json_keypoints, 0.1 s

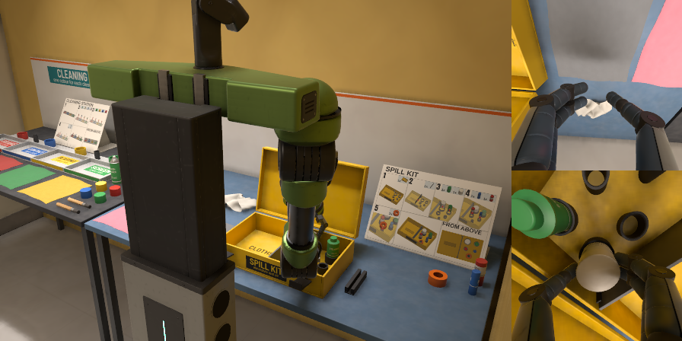R 536 -24 898, 0 0 -100, -80 60 0, 47, tips 0 -32 145, 12 32 146, -12 33 147. L 480 445 1042, 18 0 -98, 0 100 0, 26, tips 0 22 146, 12 -21 147, -12 -21 147. Base. Camera -759 -637 1736, 78 51 -38, 54 -84 -1
{"right": {"points": [536.5, -24.1, 1017.8, 563.1, -44.4, 897.8, 509.2, -4.1, 897.9], "thumb": [0.0, -32.1, 144.9], "index": [11.5, 32.0, 146.3], "middle": [-11.5, 32.7, 146.8]}, "left": {"points": [458.5, 444.6, 1159.9, 479.7, 467.9, 1041.8, 479.9, 421.6, 1041.8], "thumb": [0.0, 22.5, 145.8], "index": [11.5, -21.0, 146.8], "middle": [-11.5, -20.8, 146.6]}, "base": [0.0, 0.0, 0.000]}

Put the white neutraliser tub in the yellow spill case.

{"right": {"points": [536.9, -24.2, 1013.2, 557.5, -40.0, 893.2, 515.6, -8.7, 893.3], "thumb": [0.0, -10.9, 139.2], "index": [11.5, 14.1, 142.3], "middle": [-11.5, 13.7, 142.7]}, "left": {"points": [458.3, 444.4, 1160.0, 479.5, 468.1, 1042.0, 479.6, 421.5, 1041.9], "thumb": [0.0, 22.4, 145.8], "index": [11.5, -21.1, 146.7], "middle": [-11.5, -20.9, 146.6]}, "base": [-0.1, -0.1, 0.000]}
